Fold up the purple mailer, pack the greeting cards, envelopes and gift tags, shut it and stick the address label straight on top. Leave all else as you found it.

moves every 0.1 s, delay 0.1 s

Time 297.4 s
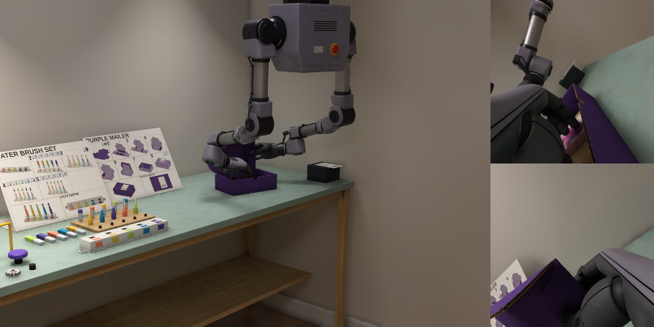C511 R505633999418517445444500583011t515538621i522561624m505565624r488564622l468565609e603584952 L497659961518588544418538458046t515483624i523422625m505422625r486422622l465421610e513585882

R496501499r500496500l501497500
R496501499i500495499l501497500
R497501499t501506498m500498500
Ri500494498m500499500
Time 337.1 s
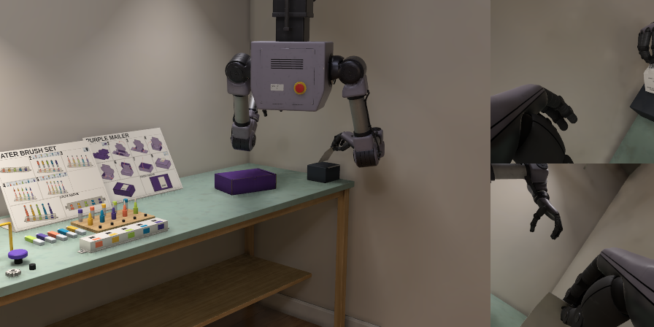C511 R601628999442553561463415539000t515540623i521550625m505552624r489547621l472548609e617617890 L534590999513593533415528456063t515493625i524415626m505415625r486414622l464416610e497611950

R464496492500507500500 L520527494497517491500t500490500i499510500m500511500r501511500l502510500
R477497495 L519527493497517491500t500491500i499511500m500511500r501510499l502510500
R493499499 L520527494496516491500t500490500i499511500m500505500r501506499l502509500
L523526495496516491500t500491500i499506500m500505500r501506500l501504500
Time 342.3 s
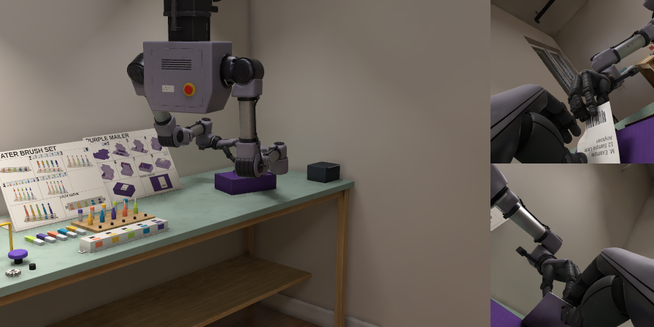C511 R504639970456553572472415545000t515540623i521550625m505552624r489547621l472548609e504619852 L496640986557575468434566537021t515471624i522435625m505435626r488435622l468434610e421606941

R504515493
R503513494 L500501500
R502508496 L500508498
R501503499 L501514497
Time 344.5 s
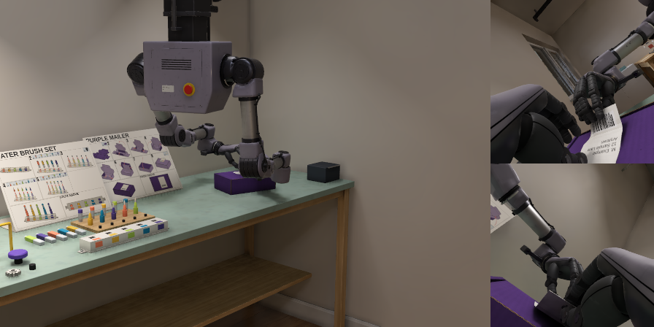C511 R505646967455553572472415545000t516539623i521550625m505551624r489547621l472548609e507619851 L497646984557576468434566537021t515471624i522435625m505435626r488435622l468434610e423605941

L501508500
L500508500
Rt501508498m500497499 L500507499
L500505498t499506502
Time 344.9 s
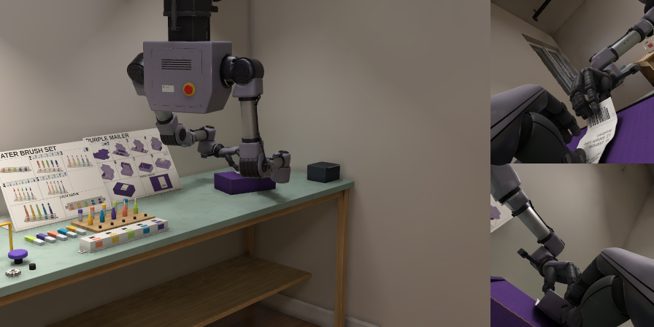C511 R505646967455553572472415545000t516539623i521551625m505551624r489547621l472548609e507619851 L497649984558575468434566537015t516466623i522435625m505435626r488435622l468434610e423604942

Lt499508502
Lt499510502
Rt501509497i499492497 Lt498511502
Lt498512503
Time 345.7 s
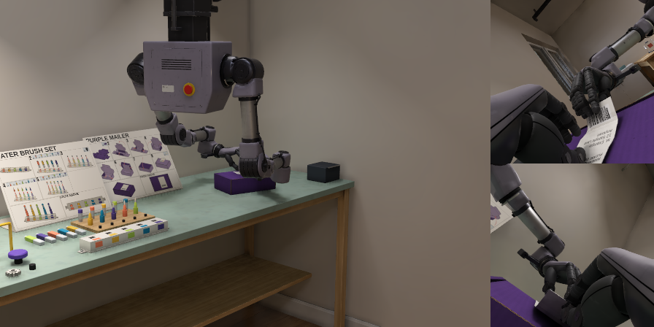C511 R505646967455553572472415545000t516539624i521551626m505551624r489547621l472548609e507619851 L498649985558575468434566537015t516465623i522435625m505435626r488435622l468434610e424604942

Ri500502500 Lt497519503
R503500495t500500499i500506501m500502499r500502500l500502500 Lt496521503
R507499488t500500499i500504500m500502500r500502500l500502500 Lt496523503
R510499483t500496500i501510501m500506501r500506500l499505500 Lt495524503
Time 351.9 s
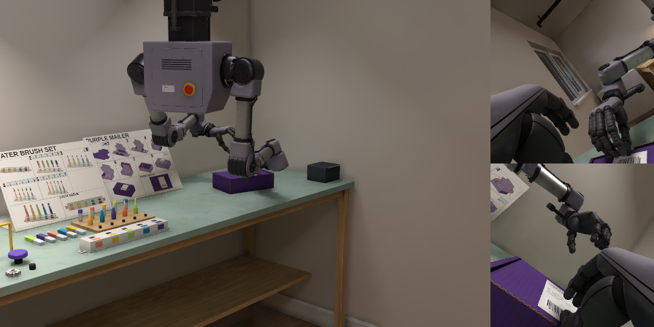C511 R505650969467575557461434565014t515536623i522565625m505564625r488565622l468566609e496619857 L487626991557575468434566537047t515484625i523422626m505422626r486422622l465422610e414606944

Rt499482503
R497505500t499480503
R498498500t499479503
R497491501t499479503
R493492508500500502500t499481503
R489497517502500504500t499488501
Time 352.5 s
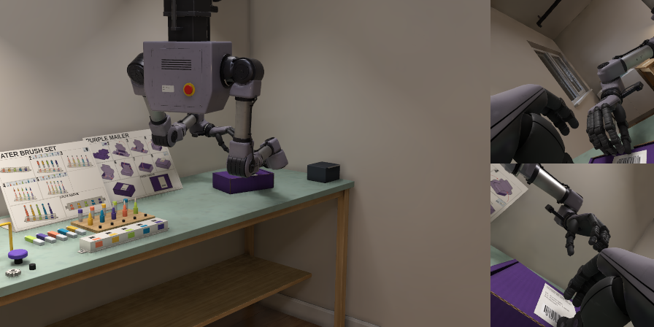C511 R504647970466575556461434565025t515525625i522565625m505564625r488565622l468566609e495619857 L487626991557575468434566537047t515484625i523422626m505422626r486422622l465422610e414606944

R486500523502500505500t500496501
R486502522502500505500t501500500
R491506513501500502500t500502500
R497510504500500499500t500504499
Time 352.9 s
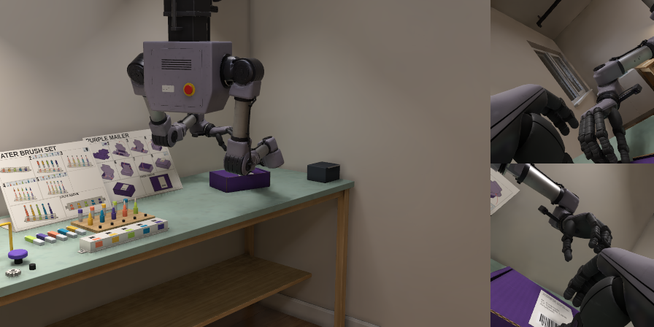C511 R499646978462572558466431563032t515519626i522565625m505564625r488565622l468566609e492618865 L487626991557576468434566537047t515484625i523422626m505422626r486422622l465422610e414606944

R499512500t500503499
R499513500500500499500t499500500
R499510500
hold
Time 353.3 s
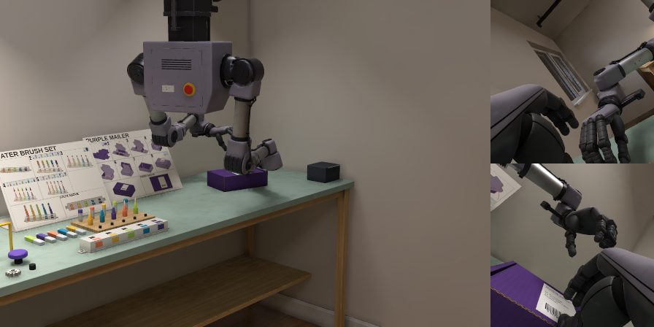C511 R499649979463572558465431563017t516533623i522565625m505564625r488565622l468566609e493618866 L487626991557575468434566537047t515484625i523422626m505422626r486422622l465422610e414606944

Rt498488503
Rt498487503
Rt498485503
Rt498484503
R499503500t498482503
R499492499500500501500t497481503
R500480498501500502500t497479503i500502500m500502500r500502500l500502500
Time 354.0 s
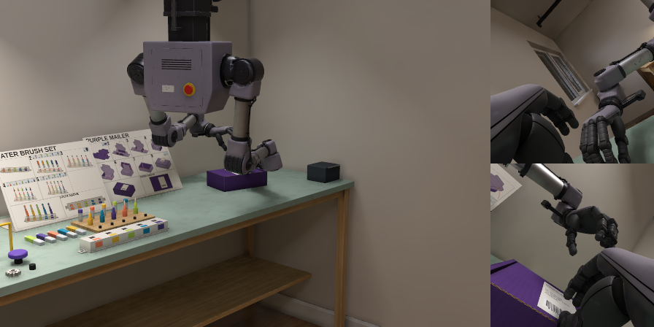C511 R498649980463572558465431563017t516533623i522565625m505564625r488565622l468566609e493618866 L487626991557575468434566537047t515484625i523422626m505422626r486422622l465422610e414606944

R507472491500500501500t498480501i500505500m500506500r499506500l499505500
R515466485499500499500t501493499i501508500m500509500r499509500l498508500
R518465481t502500499i501510501m500510500r499510500l498510500
R518468481500500499500t502504499i501508500m500508500r499508500
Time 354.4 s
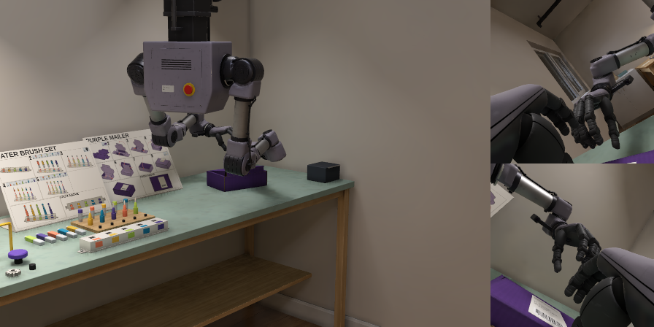C511 R503636975463572558465431564045t514512625i523572625m505572625r487572622l467573609e493618863 L487626991557575468434566537047t515484625i523422626m505422626r486422622l465422610e414606944

R517475483
R516483484
R516486484t500501500
R516487485
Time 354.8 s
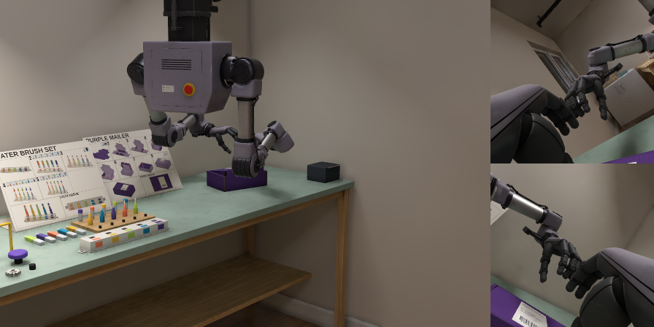C511 R510626967464573558465431564048t515515625i523578625m505578625r486578622l465578609e500619855 L487626991557575468434566537047t515484625i523422626m505422626r486422622l465422610e414606944

R509493491
R502498497
hold
hold
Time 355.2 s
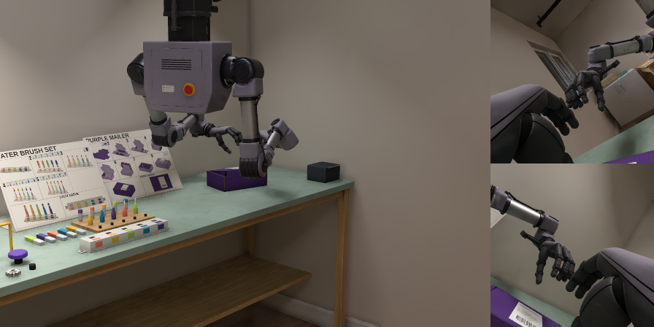C511 R513623964463573558465431564048t515516625i523578625m505578625r486578622l465578609e507619850 L487626991557575468434566537047t515484625i523422626m505422626r486422622l465422610e414606944

R501500500
hold
R495506505500499500500t500504500i500497500m500496500r500496500l501496500
R486516514499498499500t500507500i499493500m500493500r501493500l501493500
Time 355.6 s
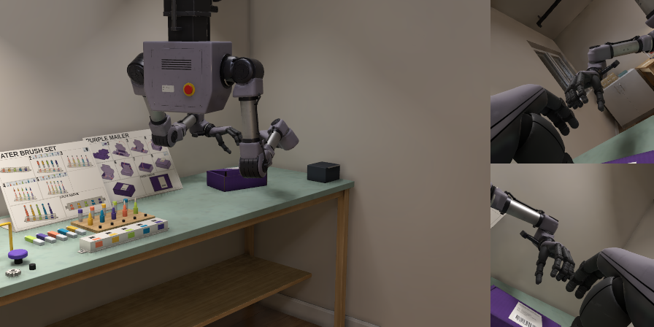C511 R513624964463573558465431563047t515516625i523578625m505578625r486578622l465578609e507619850 L487626991557575468434566537047t515484625i523422626m505422626r486422622l465422610e414606944

R479523521499498498500t500510500i499491500m500490500r501490500l502491500
R477525523499498498500t500510500i499490500m500495500r500495500l501495500
R478525522499497498500t500504500i500496500m500494500r500495500l501495500
R478524522500497499500m500499500r500496500
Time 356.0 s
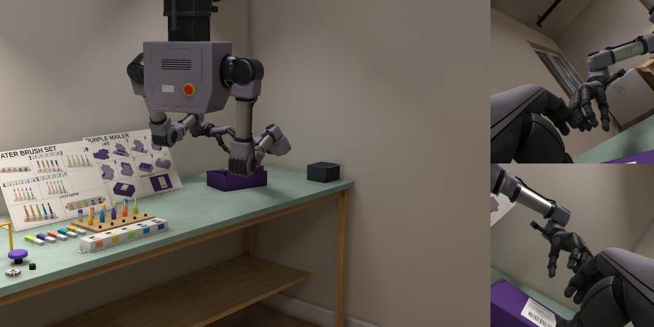C511 R504634973463574556461433563027t515527625i522567625m505569625r487569622l467569609e497619860 L487626991557576468434566537047t515484625i523422626m505422626r486422622l465422610e414606944

R483521517t500504499i500498500m500497500
R493516507t500501500i500499500r500499500 L500500500
R500512500t500502500r500499500
R501511498499500498500t500506498i500497499m500498499
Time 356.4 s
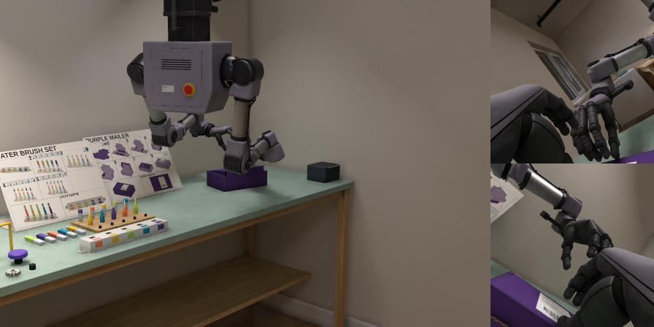C511 R499642978462574555459433562022t515530624i522566625m505566626r488566622l468566609e492618867 L487626991557576468434566537047t515484625i523422626m505422626r486422622l465422610e414606944

R500511499t500499500i500499500m500499500
R500509499t499497501
R501508499t499494502
R501508499
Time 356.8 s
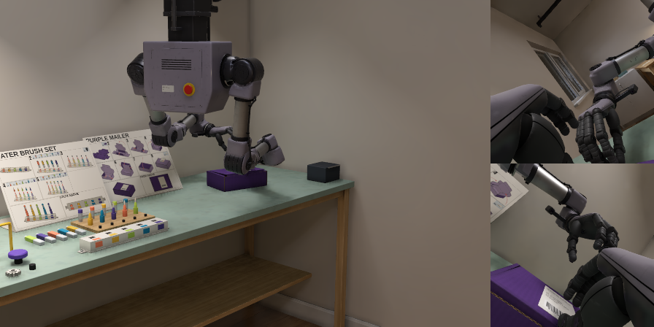C511 R499646978463575555458434562019t515531624i522565625m505565625r488565622l468566609e493618867 L487626991557575468434566537047t515484625i523422626m505422626r486422622l465422610e414606944

R500507500t500496501
R500506500
R500505500t500497500
R500506500t500498500
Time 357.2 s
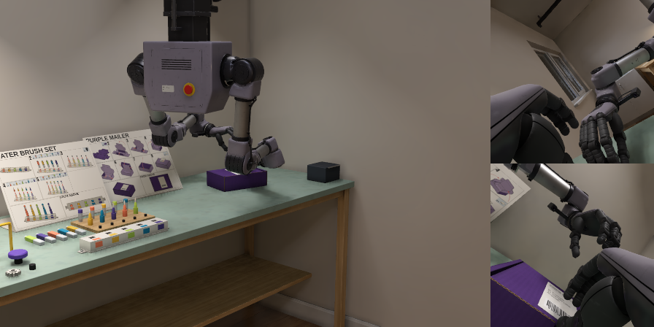C511 R499649978463575555458434562021t515529625i522565625m505564625r488565622l468566609e494618867 L487626991557575468434566537047t515484625i523422626m505422626r486422622l465422610e414606944

hold
R499504500
Rt499494501
hold
Rt499492502
hold
Rt498491502
R499502500t498490502
R500500498
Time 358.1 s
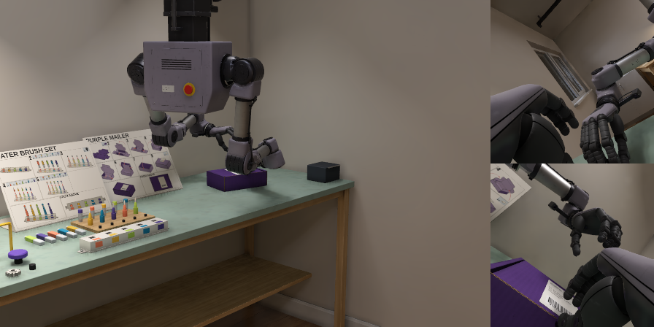C511 R500650978463575555458434562018t516532624i522565625m505564625r488565622l468566609e494618867 L487626991557575468434566537047t515484625i523422626m505422626r486422622l465422610e414606944

R502497495t498489502
R504494493t499493501
R507488490t501503499
R510482486t501506499
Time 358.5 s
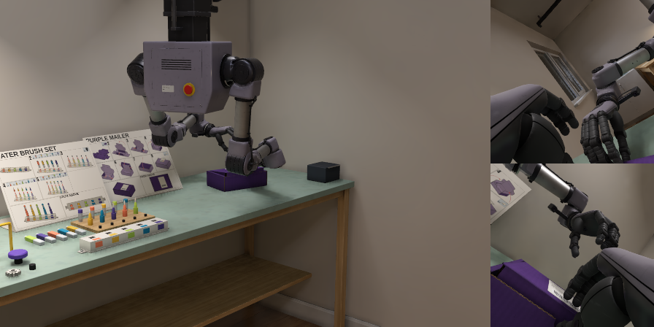C511 R500648976463575554458434563028t514522626i522565625m505565625r488565622l468566609e494618865 L487626991557575468434566537047t515484625i523422626m505422626r486422622l465422610e414606944

R511473484
R510464485
R507467490t500502500
R503484496
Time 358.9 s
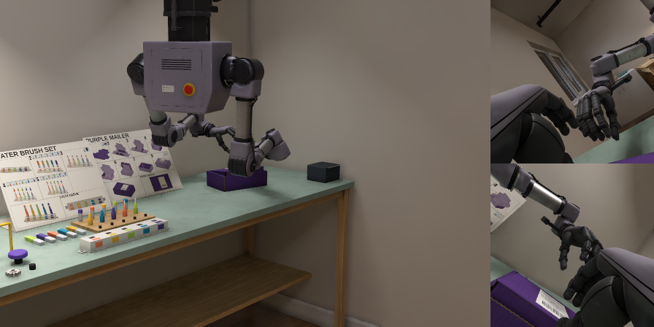C511 R505636969463575555458434563022t515528625i522565625m505564625r488565622l468566609e497619859 L487626991557575468434566537047t515484625i523422626m505422626r486422622l465422610e414606944

hold
hold
hold
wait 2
R501500500
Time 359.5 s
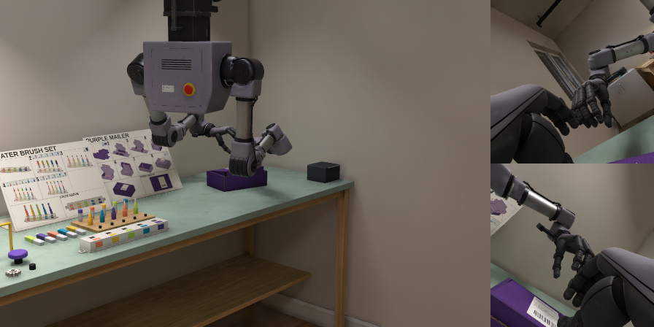C511 R505632968463575555458434563021t515529625i522565625m505564625r488565622l468566609e497619858 L487626991557575468434566537047t515484625i523422626m505422626r486422622l465422610e414606944

hold
hold
hold
L507514498500498500500t500496500i500504500m500504500r500503500l500502500
L514527496500496500500t500493500i499507500m500508500r501507500l501505500
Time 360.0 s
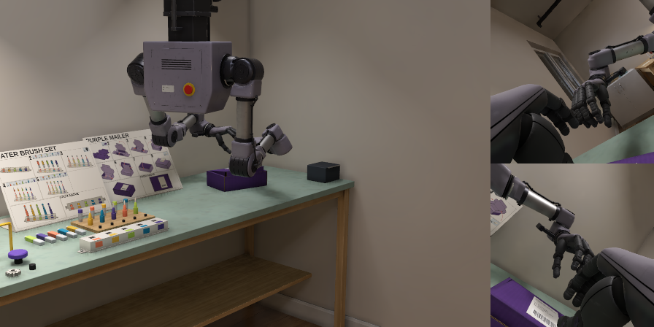C511 R506632968463575555458434562021t515529625i522565625m505564625r488565622l468566609e498619858 L487626991557575468434566537047t515484625i523422626m505422626r486422622l465422610e414606944

R501500500 L517532494500496500500t500490500i499510500m500510500r501510500l502508500
L515529495500496500500t500490500i499505500m500506500r501507500l502510500
L509523498t500495500i499506500m500505500r500505500l501504500
L503515499t500500499i500501500m500501500r500504500l501504500
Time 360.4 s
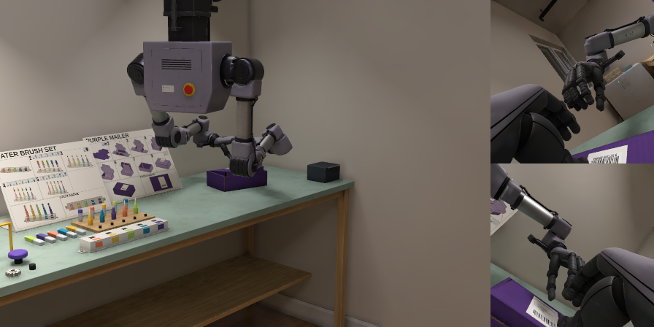C511 R506632969463575555458434562021t515529625i522565625m505564625r488565622l468566609e498619858 L493638989559575471432566533028t515475625i522431626m505432626r487431622l467430610e419606941

L500511500t500495498i500505499m500503499
L500510500t500499500i500502500m500502500r500501500
L500510500t500497500i500503500m500502500
L500508499t501491498i500505499m500503499
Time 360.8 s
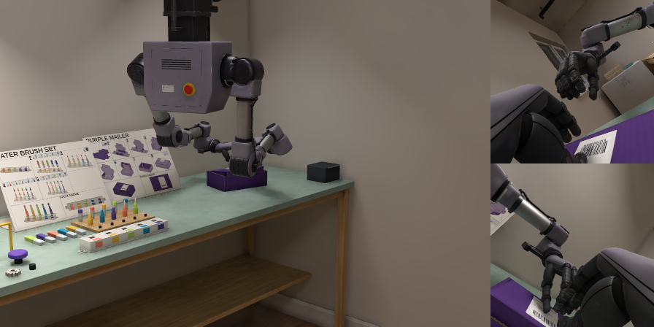C511 R506632969463575555458434562021t515529625i522565625m505564625r488565622l468566609e498619858 L494644988559575471432566533020t515471624i522436625m505435625r488435622l468434610e420606942

L501507499t500501501i500499500m500499500
L501508499t500504501m500499500
L500507501t499507502
L499507502t499506501i500499500
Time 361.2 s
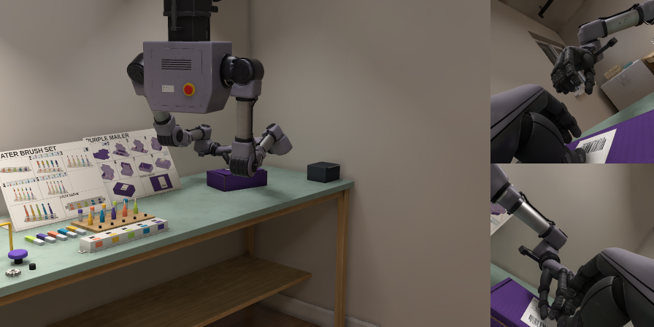C511 R506632968463575555458434562021t515529625i522565625m505564625r488565622l468566609e498619858 L495648988559575471432566533016t516467623i522436625m505436625r488435622l468434610e420605943

L498507502t499506501
L499507501t498508502
L499506500t497510502
Lt497513503
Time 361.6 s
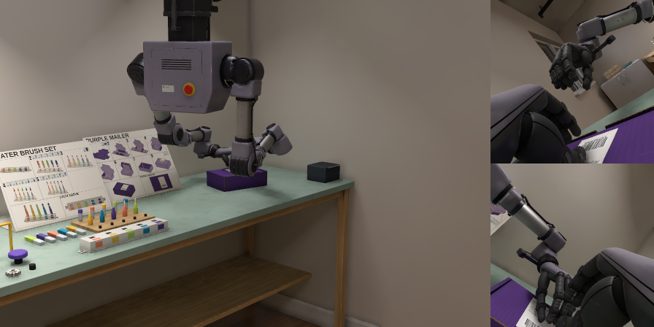C511 R506632969463575555458434562021t515529625i522565625m505564625r488565622l468566609e498619858 L494650989559575471432566533014t517464623i522435625m505435625r488435622l468434610e420604944

Lt496516503
Lt496517503
Lt495519503
Lt495521503
Lt494522504
Lt494523504
Lt494524503
L500503498t493526503
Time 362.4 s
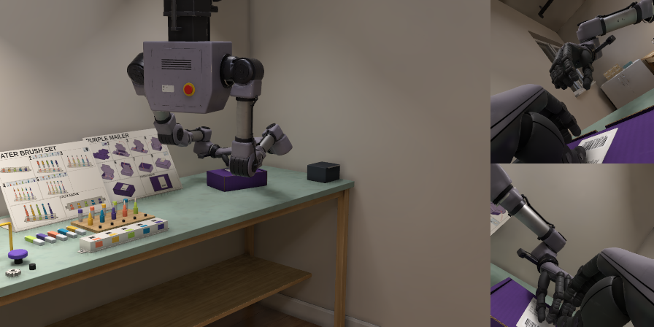C511 R506632969463575555458434562021t515529625i522565625m505564625r488565622l468566609e498619858 L494650989559575471432566533014t517464623i522435625m505435625r488435622l468434610e420604944

L501500498t493527503
L500498498t493527502
L500496498
R499500500 L499492499t494523501
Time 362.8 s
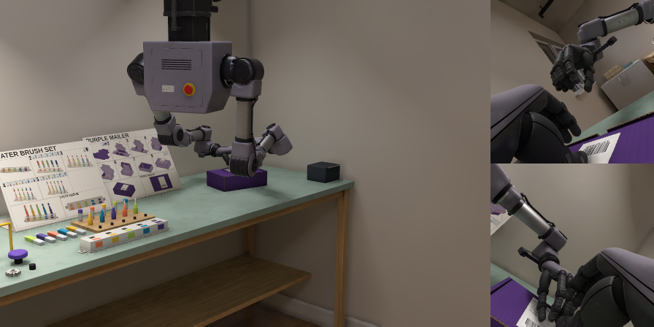C511 R506632968463575555458434563021t515529625i522565625m505564625r488565622l468566609e498619858 L495648988559575471432566532021t515471625i522435625m505435625r488435622l468434610e420605943

L498487500
L498484500t498511500
L500483500t501497500
L501489500t504485500
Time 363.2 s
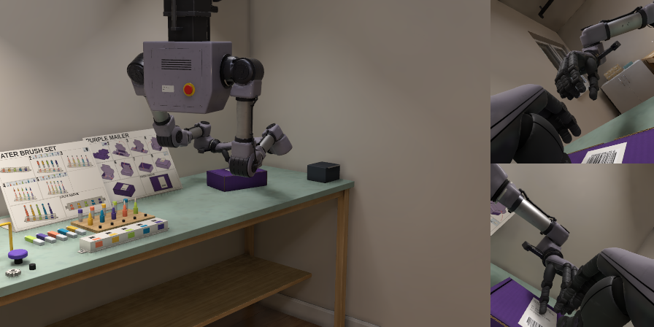C511 R506632969463575555458434562021t515529625i522565625m505564625r488565622l468566609e498619858 L494643988559576471432566533041t510492626i522435625m505435625r488435622l468434610e419606941

Lt505482499
L500499499500500500500t504486499
hold
L500500500
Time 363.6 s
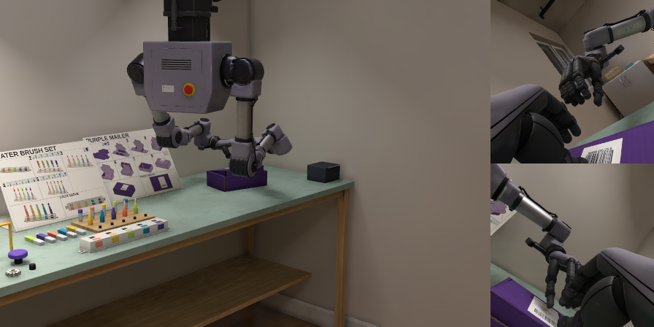C511 R506632968463575555458434562021t515529625i522565625m505564625r488565622l468566609e498619858 L494640988559576471432566533024t514474625i522435625m505435625r488435622l468434610e419607941

hold
R501501501t500498500i500501500m500502500r500502500l500501500 L499500500500499500500
R503506508503500502500t500495500i500505500m500505500r500505500l499504500 L495498500500493498500
R506512516507499504500t500492500i501508500m500508500r499508500l498507500 L491496499500487497500
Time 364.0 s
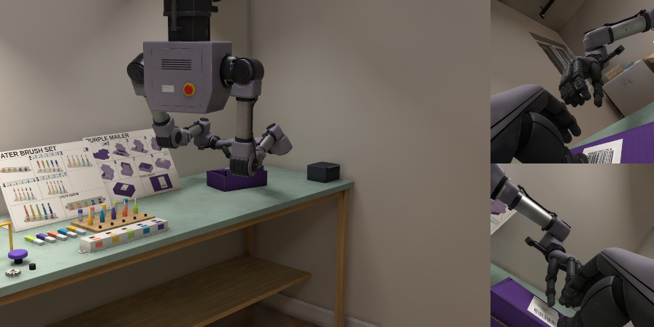C511 R506633969463575555458434562023t515528625i522565625m505566625r488566622l468567609e498619858 L494639988560575473432566531022t515472625i522435625m505435625r488435622l468434610e419607940

R508516518508499505500t500490500i501510500m500510500r499510500l498509500 L489496497500485497500
R509515518508500506500t500489500i501510500m500511500r499511500l498510500 L490496498500485496500
R509515519508500506500i501507500 L490496498500485496500
R508514518508500505500l499504500 L489495498499485496500
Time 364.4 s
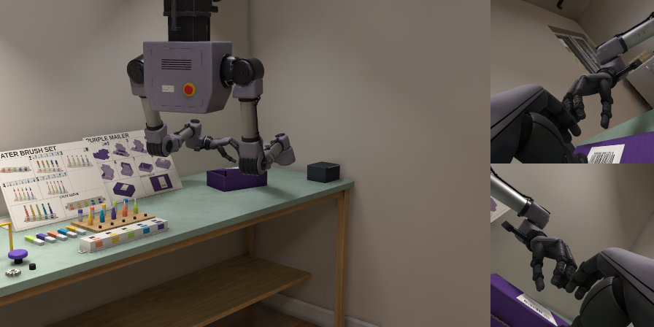C511 R509639977456564563464423553047t515516625i523577625m505578626r486578622l465578610e507619862 L490637988568572487429569516022t515472625i522435625m505435625r488435622l468434610e410613929

R506509511i500502500 L489495498499485496500
R501503504 L489496498500485496500
R495502507500500500500 L489496497500485496500
R490502512 L489496497500485496500
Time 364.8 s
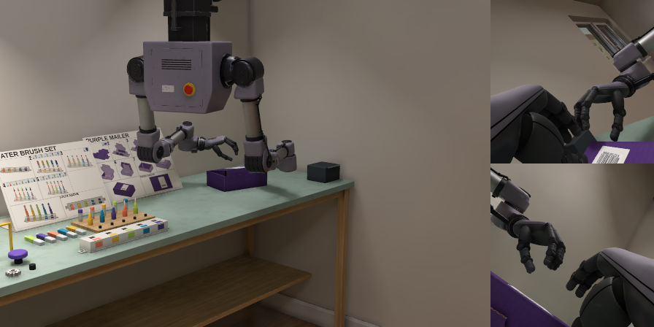C511 R511642982454559566466419549052t515514625i524580625m505580626r486580622l465581609e512618867 L485635988573568503432573499022t515472625i522435625m505435625r488435622l468434610e402618917

R491500513 L489495499500485496500
R494499509 L491495498500486497500
R496496505 L495498498500491498500
R497492504
